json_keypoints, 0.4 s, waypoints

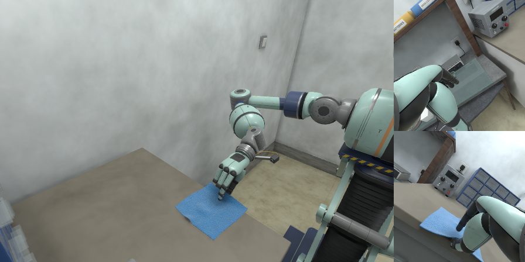R 516 -344 911, 52 -1 -85, 85 2 52, 9, tips 15 29 125, 15 62 126, 6 43 74, -10 40 66. L 497 101 1058, 0 0 -100, -100 0 0, 96, tips 15 12 123, 21 -106 124, 4 -106 125, -13 -107 122. Camera 937 -98 1374, -67 -58 -46, -67 74 4
{"right": {"points": [454.2, -343.1, 1013.6, 504.2, -344.6, 903.6, 528.8, -344.2, 918.6], "thumb": [15.2, 28.8, 124.6], "index": [15.3, 62.0, 125.7], "middle": [6.1, 43.1, 73.9], "ring": [-10.1, 39.8, 66.2]}, "left": {"points": [497.5, 100.4, 1178.4, 439.5, 100.5, 1058.4, 555.5, 100.5, 1058.4], "thumb": [15.0, 12.0, 123.1], "index": [21.1, -105.6, 124.2], "middle": [4.0, -106.2, 125.3], "ring": [-12.6, -106.9, 121.5]}}

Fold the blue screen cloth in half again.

{"right": {"points": [454.0, -343.4, 1013.0, 503.8, -344.5, 903.4, 521.3, -344.1, 913.1], "thumb": [15.3, 36.8, 124.7], "index": [17.1, 52.3, 125.9], "middle": [6.0, 43.3, 74.0], "ring": [-10.1, 39.9, 66.1]}, "left": {"points": [497.4, 100.4, 1178.5, 439.3, 100.6, 1058.5, 555.3, 100.5, 1058.5]}}
